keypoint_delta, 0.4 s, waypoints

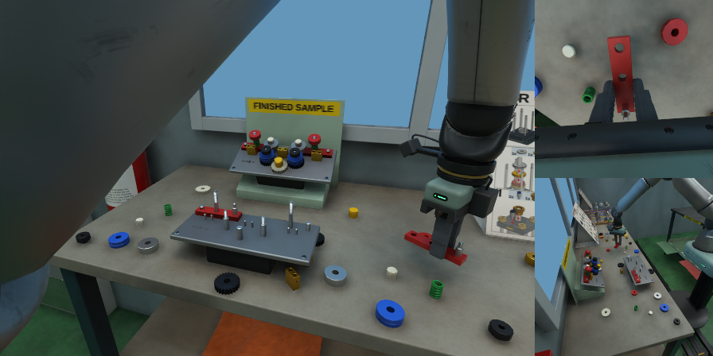R 279 291 396, 0 100 1, 80 -1 60, 21. Base. Camera 345, 0 39 92, 100 1 0

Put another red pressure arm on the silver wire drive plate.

R443472517499501521499501476 B500500500
